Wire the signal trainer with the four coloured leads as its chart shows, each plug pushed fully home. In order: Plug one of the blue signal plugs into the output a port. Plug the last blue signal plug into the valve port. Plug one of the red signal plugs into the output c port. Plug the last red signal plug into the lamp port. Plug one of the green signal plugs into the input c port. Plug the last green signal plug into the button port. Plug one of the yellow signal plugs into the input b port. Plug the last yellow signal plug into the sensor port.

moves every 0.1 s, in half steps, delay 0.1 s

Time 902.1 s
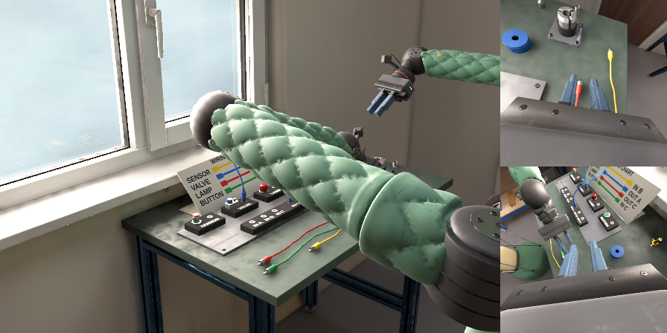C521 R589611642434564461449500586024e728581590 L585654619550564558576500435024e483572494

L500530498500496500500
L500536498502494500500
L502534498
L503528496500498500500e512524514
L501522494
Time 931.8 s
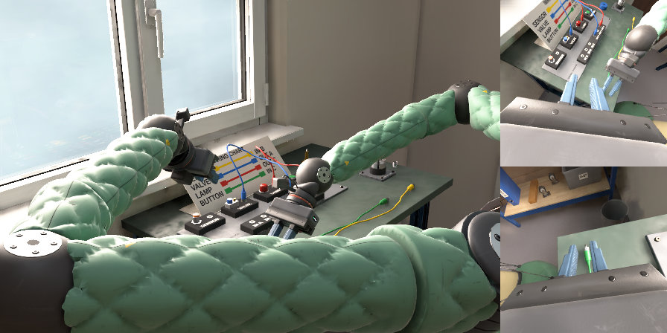C521 R506658512449564443425500566024e643593601 L474611518534564569590500456024e447573354

R504528501500502500500
R504520499
R502510498
hold
R502498500
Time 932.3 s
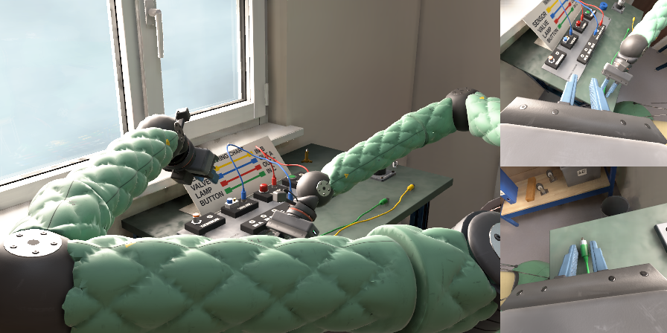C521 R506665513449564443426500567024e643597601 L474611518534564569590500456024e447573354

R502498500500500500476
hold
R502496498
hold
hold
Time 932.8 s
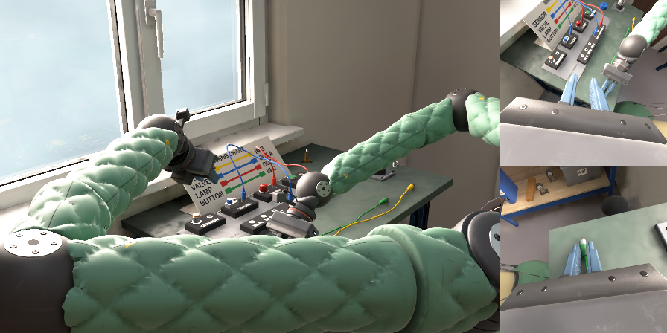C521 R506666513449564443426500567012e643597601 L474611518534564569590500456024e447573354

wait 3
R502490500
R504482503502498500500
R503470507508494501500e496488499
R504462511512490502500e496476499
R505458519518486503500
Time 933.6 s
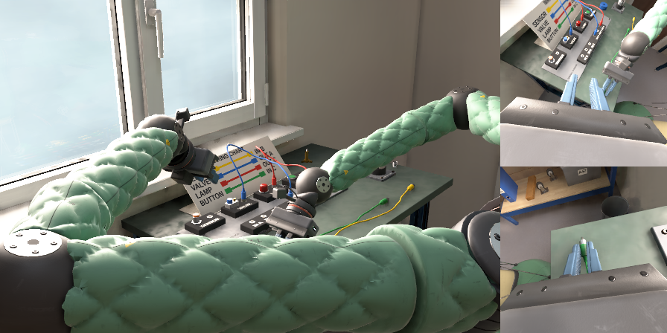C521 R506662514450566444424498565012e643595601 L474611518534564569590500456024e447572354

R506456525524480504500
R504452531530478505500
R504454531530476505500
R504454533530476505500
R504454533531476506500
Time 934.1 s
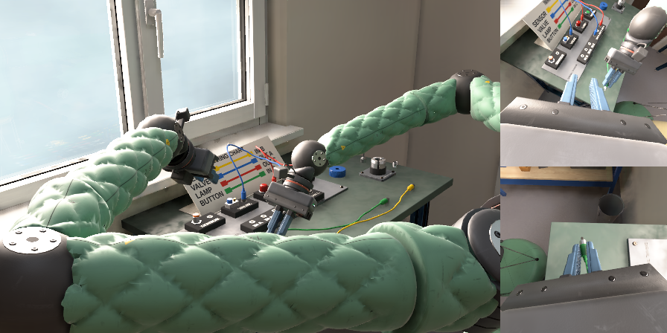C521 R507651521456575451415482549012e643584600 L474611518534564569590500456024e447572354

R504454533531476506500
R506454534530476505500
R506456534530476503500e493460493
R506456534530476503500e492456490
R504458533531476506500
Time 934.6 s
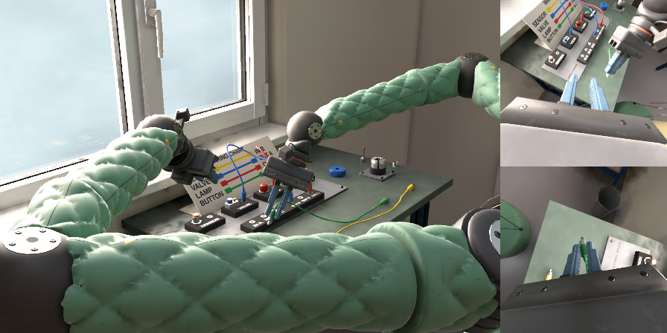C521 R508640530462585464408468521012e644572599 L474611518534564569590500456024e447572354

R506462536530476505500
R507468540530476505500
R506476546531476506500
R505484550531476506500
R507492550530478505500
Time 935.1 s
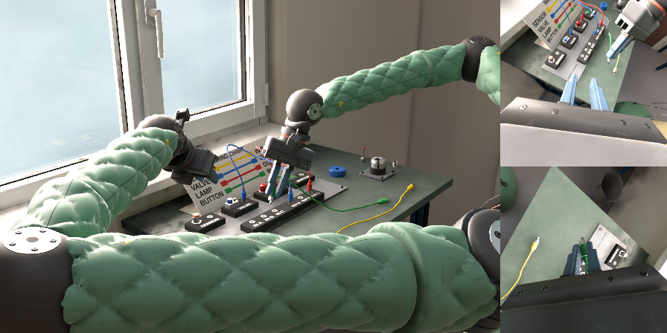C521 R509631541464591481408461489012e645562597 L474611518534564569590500456024e447572354

R508494554530476505500e507486497
R506494554530476505500
R507492552531476506500
R507494552531476506500
R509494552531476506500
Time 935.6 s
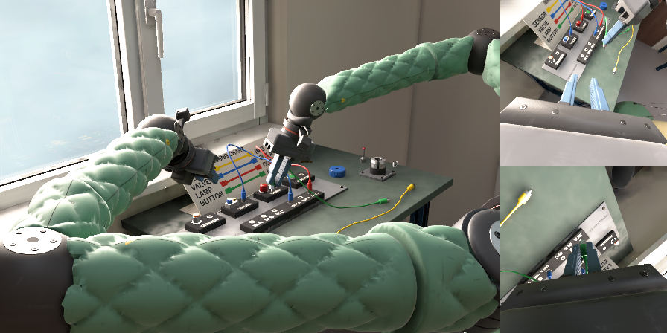C521 R510630555461592498416464459012e649557596 L474611518534564569590500456024e447572354

R508494554530476505500
R506492554530476505500
R506494554531476506500
R507498550531478506500e512496500
R508502546530478505500e510500502
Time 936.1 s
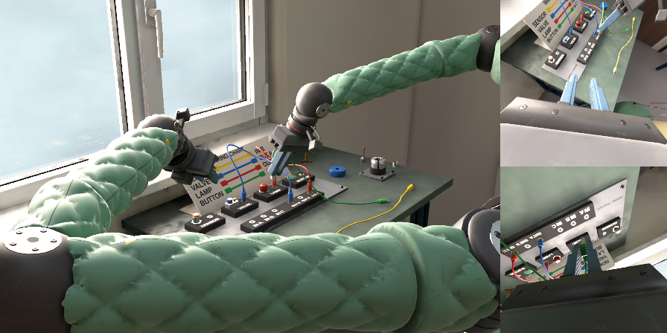C521 R511629570455588515431476432012e655556597 L474611518534564569590500456024e447572354

R507514540530476505500e508508503
R506526534530476505500
R504540525528480505500
R503550517521484506500
R504556511515488505500
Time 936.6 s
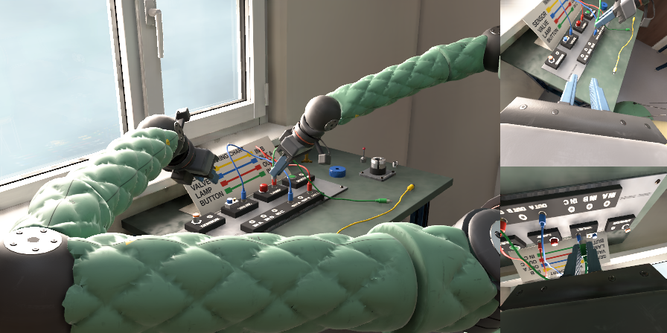C521 R512635580447580527448494415012e659557597 L474611518534564569590500456024e447572354

R505554507510492502500
R504542501506496501500
R502532498
R502518498
R502506498
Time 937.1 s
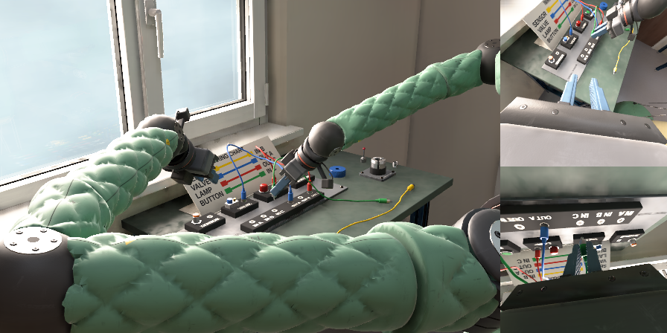C521 R512648582443577530454500411012e658565600 L474611518534564569590500456024e447572354

hold
hold
hold
R502508500
R504520499e486512501
R504524499
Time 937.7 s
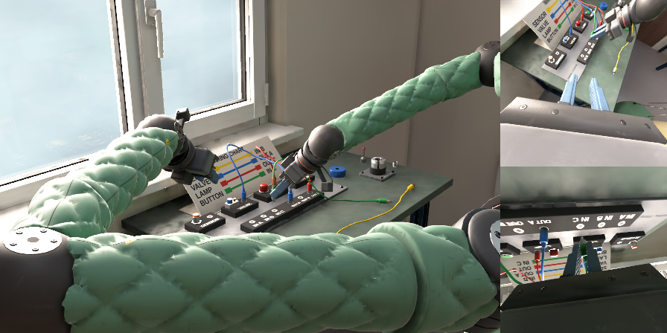C521 R512650581443577530454500411012e658567600 L474611518534564569590500456024e447572354

R502518498
R502516500
R502510500
R502510498
R502510500
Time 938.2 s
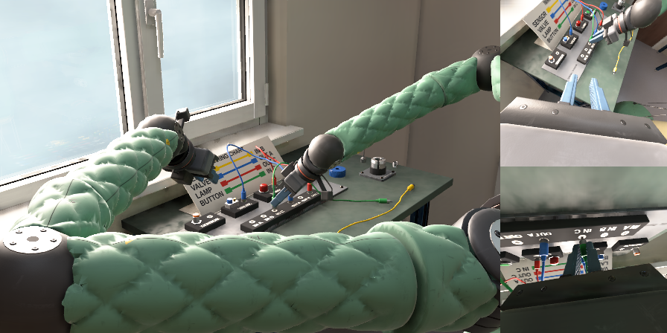C521 R512656581443577530454500411012e657569600 L474611518534564569590500456024e447572354

R502512500
R502516500
R502518500
R502520500
hold
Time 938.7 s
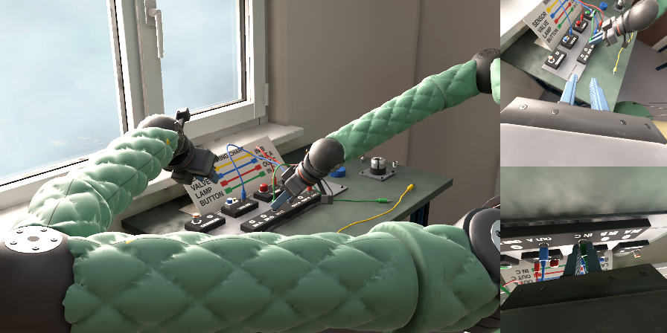C521 R512658581443576530454500411012e657572601 L474611518534564569590500456024e447572354

hold
R502508500
R502502500
R502498500
R502496500
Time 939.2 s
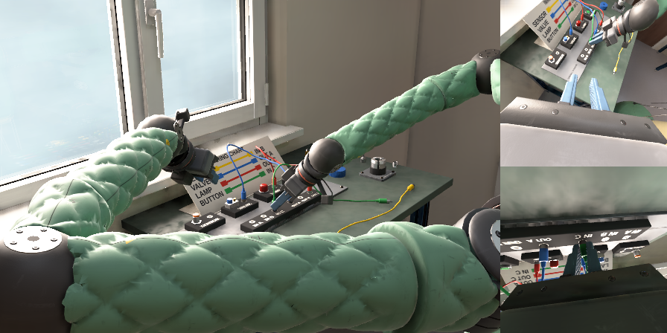C521 R512658581443576530454500411012e657572601 L474611518534564569590500456024e447572354

hold
hold
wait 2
R502496500500500500515
R502498500500500500512
hold
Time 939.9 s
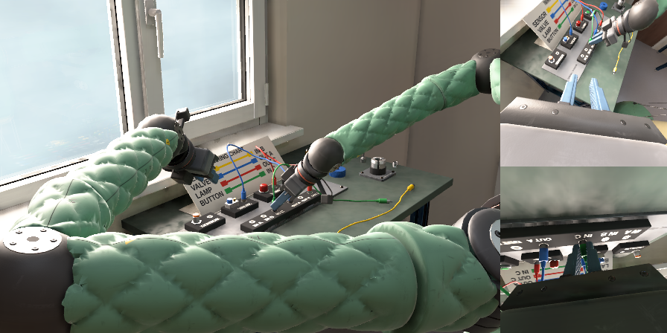C521 R512658581443577530454500411012e657571601 L474611518534564569590500456024e447572354

hold
hold
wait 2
R507492497
R509484496
R514468492
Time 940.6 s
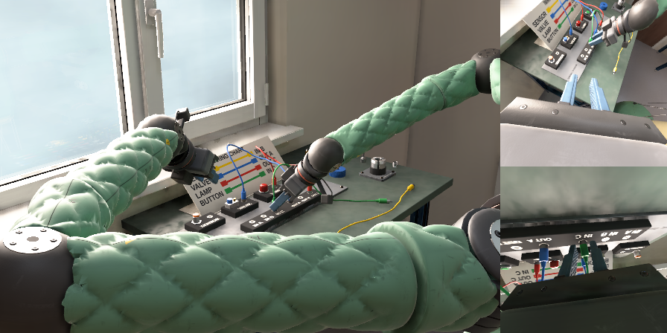C521 R512658581443577530454500411024e657571601 L474611518534564569590500456024e447572354

R518454491
R518436491496504499500e513466494
R516422491492508501500e512454490 L504496501
R516414493486512499500 L513498506500502500500
R514412499480516498500 L526502515500506500500
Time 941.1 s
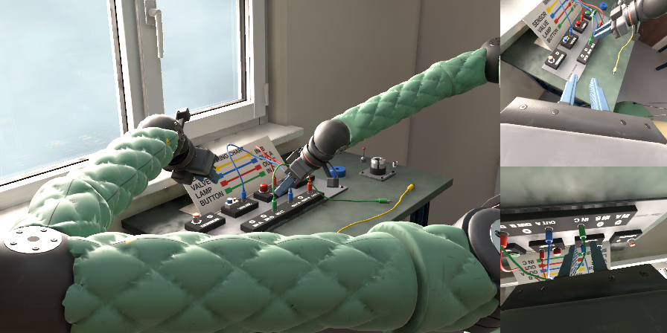C521 R516644579444577529451498413024e662562599 L474611518534564569590500456024e447572354

R521422510476520500500 L543504530500512500500
R531436520473524501500 L561508544500516500500e485474572
R544454535472524499500 L576510553500518500500e484474587
R554466547472524499500 L585512558500522500500e485476603
R561478554472524499500 L588514561500524500500e486482609
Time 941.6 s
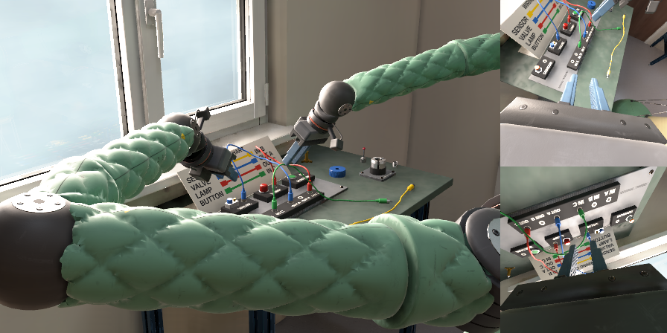C521 R523626583450584521435480427024e673556598 L487613527541564565584500446024e444567367

R565482557472526499500 L590512561500524500500e488490612
R568484559471526501500 L588512561502522500500e492496612
R568486559471524501500 L588512561502522500500e497500617
R568486559472524499500 L589512559500524500500e500504620
R568484561472524499500 L588512561500524500500e504510623
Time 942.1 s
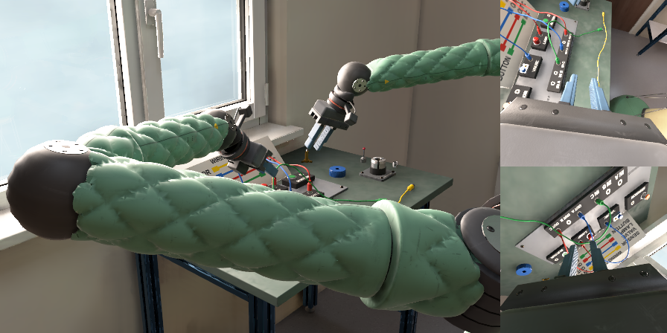C521 R540621599453588510421463451024e692561597 L510618544554564554571500429024e442563395

R568486559472524499500 L588512561500522500500e508514621
R568486559472526499500 L588512561502522500500e514520623
R566486559472526499500 L586512561502524500500e518524621
R567486557472524499500 L586514561500524500500e522528622
R566484559472524499500 L588514561500522498500e529530621
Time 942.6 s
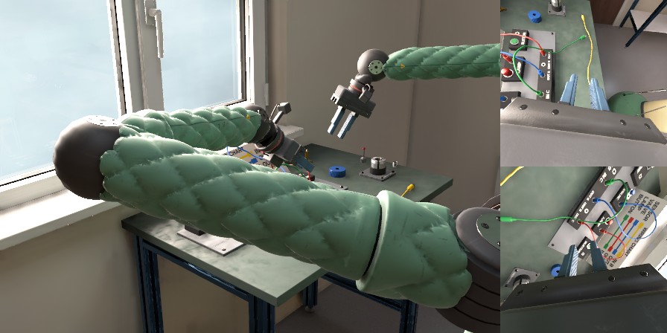C521 R558618616455589496412455482024e708566595 L533622561565565541553500415024e445564426

R565484557472524499500 L585512558500522498500
R565484557472526499500 L585512556502522500500
R563484556474526499500e521516496 L585512558502522500500
R566484559472524499500e519512495 L587514559500524500500
R567484557472524499500e515512497 L586512561500524500500
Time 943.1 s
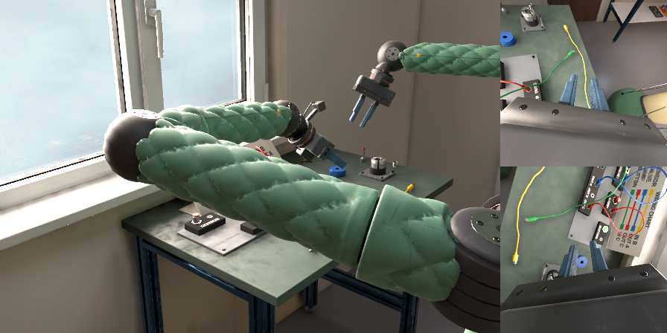C521 R576615632453587483412455516024e719571592 L557626578572564526534500406024e455570456

R566486559472526499500e511512498 L586514561502522500500
R563484556472526499500 L585514558502522498500
R556484549472524499500 L574522550500522498500e568550596
R547486541472524499500 L567534545500522500500e571550590
R533490528474524499500 L556550537502522500500e568560582
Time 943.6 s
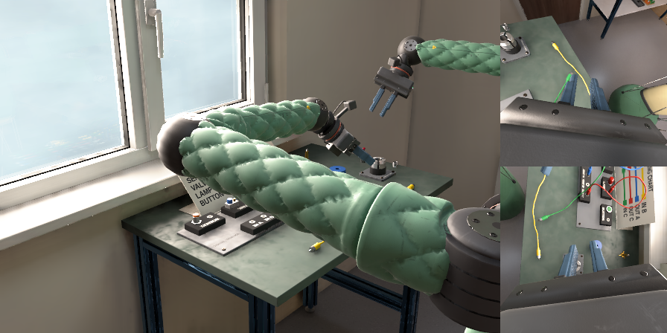C521 R593612648448581472419465547024e725574590 L580632595576564509512500401024e471580483

R521492516474524499500 L545562531502522500500e563566568
R509494506472524499500 L533566522500520500500e557568557
R502494500472526499500 L528564515500518500500e552562548
R500496498472526499500 L519550510502512500500
R501496496474524499500 L511532506502506500500
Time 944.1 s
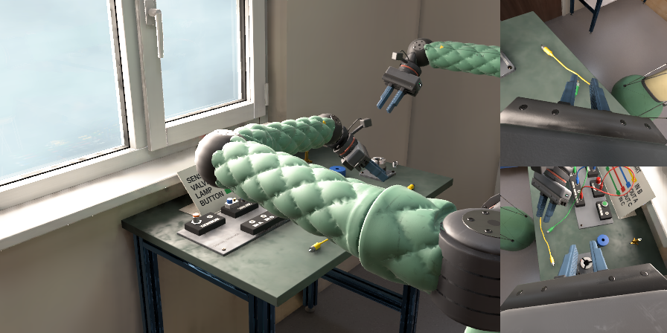C521 R599611654441573464433481572024e727575590 L592648603577564494492500400024e485593499

R501496496476522500500 L504518503500504500500
R499494496480518500500 L502508498
R498496498484514499500
R498496498490508500500
hold
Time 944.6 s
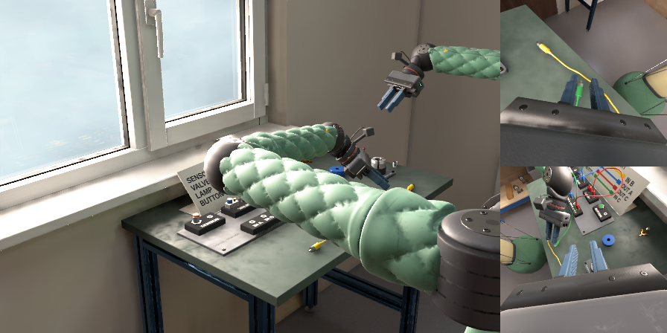C521 R599611654435565461448498585024e729577589 L593654605576564491488500401024e488597501

hold
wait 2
R499496496 L499496496
R497496493 L497496495
hold
hold
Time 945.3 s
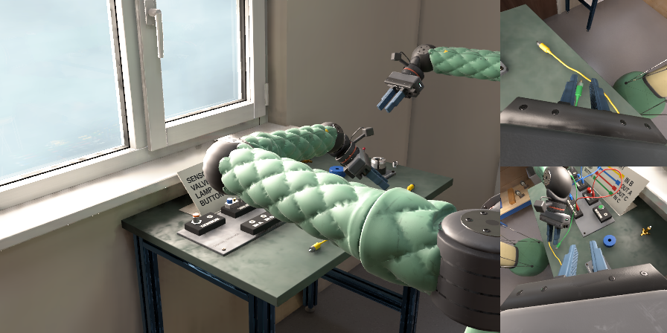C521 R598611653434564461449500586024e729578589 L593654604576564491488500401024e487597501

hold
L498506498
L498516498
L498530498502502500500
L498536498
